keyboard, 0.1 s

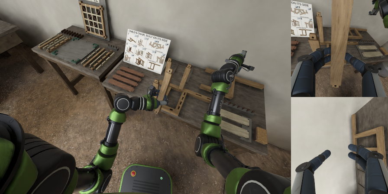R 555 472 573, 73 44 53, -19 87 -46, 44, tips 0 -31 145, 12 30 146, -12 29 146. L 89 536 382, 60 45 66, 77 -10 -63, 28, tips 0 19 144, 12 -26 146, -12 -25 146. Base. Head 8 55. Camera 1630, 0 82 57, 100 0 0

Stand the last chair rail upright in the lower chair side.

R> x1 L> d10 f15 w6 i3 q1 l2 x15 index 0 1 -1
